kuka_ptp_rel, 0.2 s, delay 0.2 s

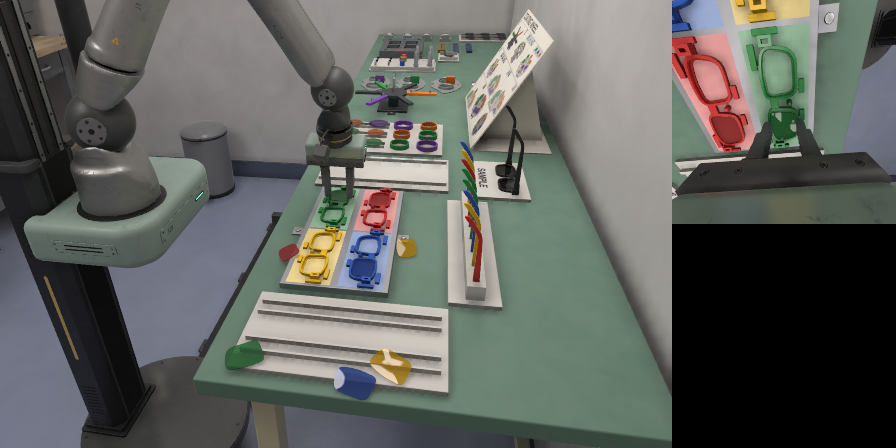R joints -14 25 -2 124 19 31 87, 444 128 32, 0 16 -99, -100 1 0, 34. Torso joints 481. Camera 622 -803 522, -17 84 -51, 98 18 -3

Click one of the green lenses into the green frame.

GRIP(49.3)
